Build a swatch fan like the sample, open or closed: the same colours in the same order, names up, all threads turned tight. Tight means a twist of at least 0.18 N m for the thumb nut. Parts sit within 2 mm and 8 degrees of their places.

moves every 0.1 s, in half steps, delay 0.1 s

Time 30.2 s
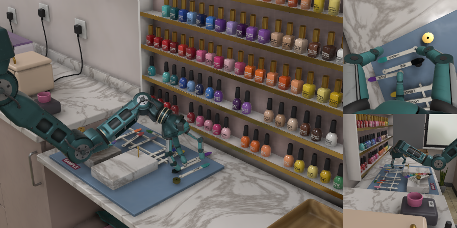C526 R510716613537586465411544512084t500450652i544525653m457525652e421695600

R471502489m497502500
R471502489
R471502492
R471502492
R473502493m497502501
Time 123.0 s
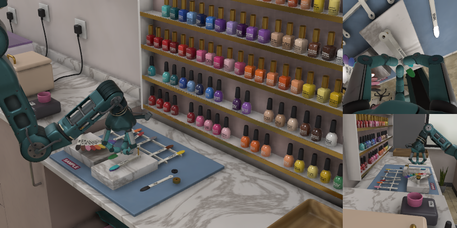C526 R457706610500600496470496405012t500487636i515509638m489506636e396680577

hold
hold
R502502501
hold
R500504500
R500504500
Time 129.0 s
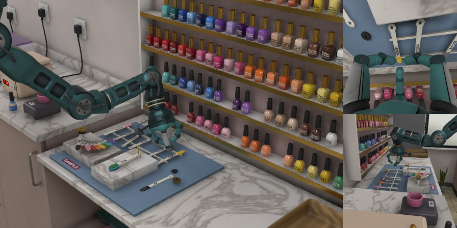C526 R495713633521596516484487598021t500481637i517510637m483510637e425658603

R501512498474434516500
R506510499479442517500
R507510500483452515500
R506506502488464511500
R503504502493474507500
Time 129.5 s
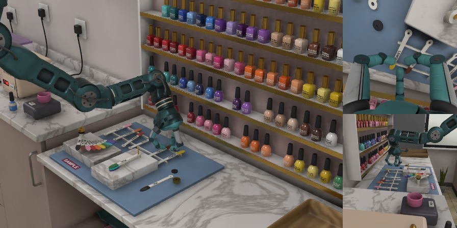C526 R495715632504600504441499581021t500481637i517510637m483510637e429653606

R502504501495486504500
hold
hold
hold
R499512502
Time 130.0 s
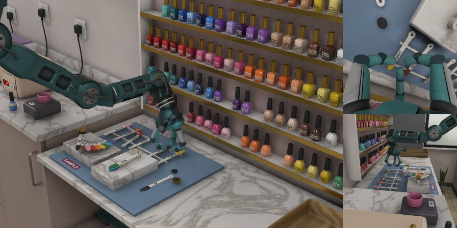C526 R496716632500600500432500573021t500481637i517510637m483510637e430651607

R497524501
R497530501
R500528500
R500524500
R500518500
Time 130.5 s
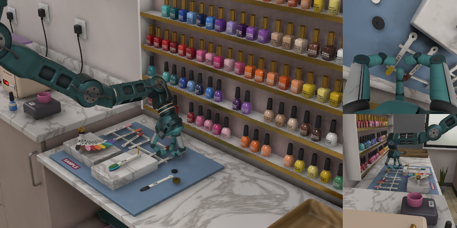C526 R496722632500600500432500573021t500481637i517510637m483510637e431650608

R500512500
R502506501
R500504500
hold
hold
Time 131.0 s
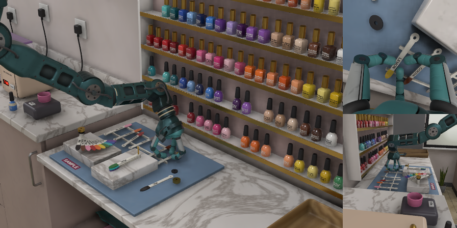C526 R496724632500600500432500573021t500481637i517510637m483510637e432649609

Rt500503500i497498500m503498500
Rt500505500i495497500m505497500
Rt500505500
Rt500505500i495497500m505497500
Rt500499499i495497499m500500499
Ri494496499
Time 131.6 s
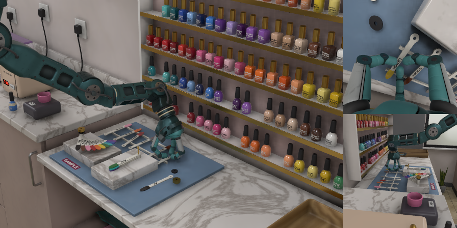C526 R496724632500600500432500573015t500484637i513508638m487508638e432649609

Rt500502499i497498498m503498498
Rt500503499i499499498
Rm503498499
hold
hold
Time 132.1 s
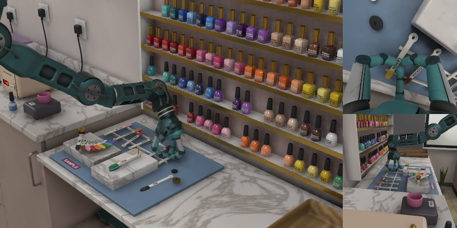C526 R496724632500600500432500573012t500484637i511506637m488507637e432649609

R500498500
R500488500e498490499
R500474500e500472500
R502456501e500460500
R500446500e497462498
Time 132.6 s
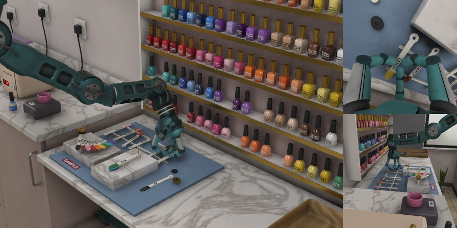C526 R496722632500600500432500573011t500484637i511506637m489506636e432647608

R500446500e495464497
R498456499e498462499
R500462500e500458500
R500460500e500458500
R500458500e500458500
